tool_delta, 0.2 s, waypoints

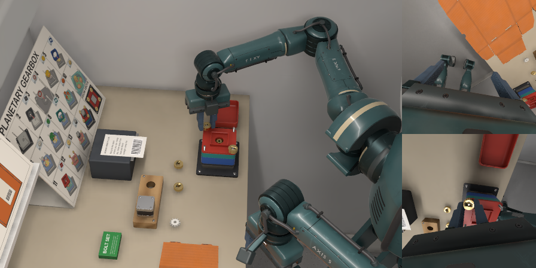R 40 1172 1167, 0 100 0, 96 0 29, 23. L 154 1021 627, 0 100 0, -54 0 84, 110. Base. Camera 1268, 2 72 69, 100 -2 0

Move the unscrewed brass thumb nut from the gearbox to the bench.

R502498499500500440490 L500500500 B500500500
